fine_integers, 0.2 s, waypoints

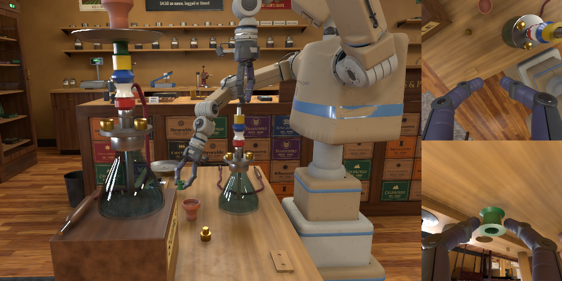R 529 -64 41, 38 33 -86, -65 76 0, 33, tips 0 -25 146, 0 25 147. L 327 205 384, 0 0 -100, -45 -89 0, 22, tips 0 20 146, 0 -19 147. Base. Camera 444 1052 462, -3 -97 -22, -100 3 -1
52856,-6357,4102,-9106,24732,2463,3293,0,-2469,14596,0,2484,14658,32663,20536,38444,30515,-7271,-21,2229,0,1972,14575,0,-1918,14673,0,0,0

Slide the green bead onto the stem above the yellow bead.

51256,-5297,9374,-10632,24208,2898,1779,0,-1659,14396,0,1459,14352,32658,20521,38467,30522,-7270,-24,2268,0,1921,14589,0,-1905,14682,6,1,4
